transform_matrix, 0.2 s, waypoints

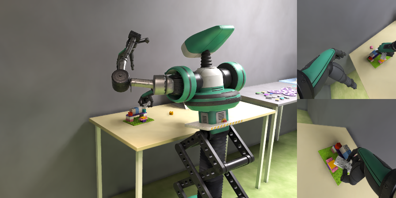R 560 72 853, 1 1 -100, 81 58 2, 16, tips 17 25 107, 17 67 108, 7 45 63, -11 43 56, -22 42 51. L 489 263 1164, 0 0 -100, -100 0 0, 96, tips 15 12 123, 21 -106 124, 4 -106 125, -13 -107 122, -28 -104 102. Base. Camera -1095 1210 1428, 79 -56 -25, -57 -82 2
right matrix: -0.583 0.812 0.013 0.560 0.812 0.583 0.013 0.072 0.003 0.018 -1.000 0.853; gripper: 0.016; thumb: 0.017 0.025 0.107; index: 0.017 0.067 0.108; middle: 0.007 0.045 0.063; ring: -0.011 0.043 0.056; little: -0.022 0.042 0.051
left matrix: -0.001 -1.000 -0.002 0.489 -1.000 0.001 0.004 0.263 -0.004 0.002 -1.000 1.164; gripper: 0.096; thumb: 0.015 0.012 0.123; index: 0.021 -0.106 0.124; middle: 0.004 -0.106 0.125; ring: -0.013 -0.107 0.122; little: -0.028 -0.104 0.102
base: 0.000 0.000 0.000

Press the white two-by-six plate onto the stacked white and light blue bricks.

right matrix: -0.439 0.898 0.016 0.585 0.899 0.439 0.004 0.087 -0.003 0.016 -1.000 0.860; gripper: 0.001; thumb: 0.017 0.036 0.101; index: 0.020 0.053 0.101; middle: 0.007 0.044 0.063; little: -0.021 0.041 0.052
left matrix: -0.002 -1.000 -0.002 0.488 -1.000 0.002 0.003 0.263 -0.003 0.002 -1.000 1.164
